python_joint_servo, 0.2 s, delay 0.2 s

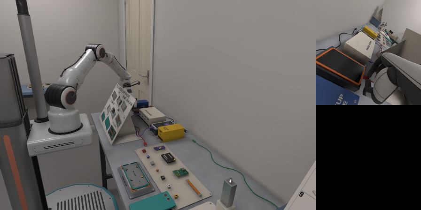R joints -44 49 77 -57 101 116, 543 308 32, 1 -3 -100, -7 -100 3, 0, tips 24 52 154, 26 80 156, 9 64 89, -15 61 79, -31 59 72. Torso joints 490. Base. Camera 96 -1029 590, 42 84 -33, 90 -44 4
arm.servo_j([-0.765, 0.854, 1.352, -0.992, 1.769, 2.027])
arm.gripper.move(0.000)
arm.move_thumb(0.024, 0.052, 0.154)
arm.move_index(0.026, 0.080, 0.156)
arm.move_middle(0.009, 0.064, 0.089)
arm.move_ring(-0.015, 0.061, 0.079)
arm.move_little(-0.031, 0.059, 0.072)
torso.move(0.490)
base.move(0.000, 0.000, 0.000)

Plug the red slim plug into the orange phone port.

arm.servo_j([-0.768, 0.845, 1.365, -0.989, 1.763, 2.034])
arm.move_thumb(0.025, 0.062, 0.150)
arm.move_index(0.028, 0.070, 0.150)
arm.move_ring(-0.015, 0.062, 0.079)
arm.move_little(-0.030, 0.059, 0.073)
